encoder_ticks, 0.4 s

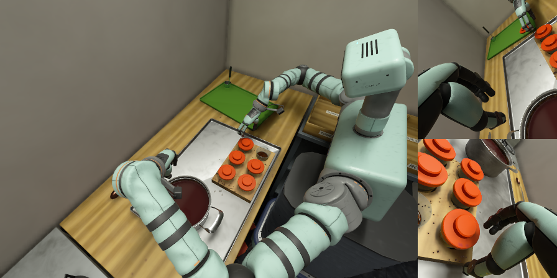R joints 74 56 -52 127 93 -78 43, 437 -43 108, 0 0 -100, 44 90 0, 56, tips 12 5 105, 17 73 105, 3 73 106. L joints 55 85 -12 87 153 -100 -16, 520 358 264, 10 -15 -98, -37 91 -17, 27, tips 12 -19 105, 17 -58 105, 4 -59 105. Torso joints 158. Base. Camera 246 563 772, 36 -54 -76, -84 -54 -2
2888,2682,1458,3489,3111,1159,2535,56,12,5,105,17,73,105,3,73,106,2677,3014,1910,3042,3790,908,1868,27,12,-19,105,17,-58,105,4,-59,105,158,0,0,2048

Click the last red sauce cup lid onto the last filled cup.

2781,2841,1550,3456,3235,1230,2287,56,12,5,105,17,73,105,3,74,106,2678,3014,1910,3041,3791,907,1868,26,12,-20,105,17,-58,105,4,-59,105,158,0,0,2048
